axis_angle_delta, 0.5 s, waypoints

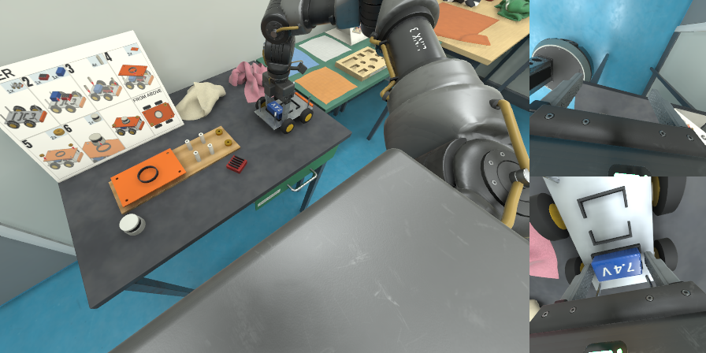R 572 -428 829, 0 0 -100, -100 -3 0, 84. L 450 400 962, 0 0 -100, 100 9 0, 110. Base. Head -36 58. Camera 106 -41 1325, 43 -31 -84, -58 -81 0

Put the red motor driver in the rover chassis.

right position: -0.2 0.3 7.2; rotation: 0.04 -0.09 1.00 0.3
left position: 0.0 0.0 0.0
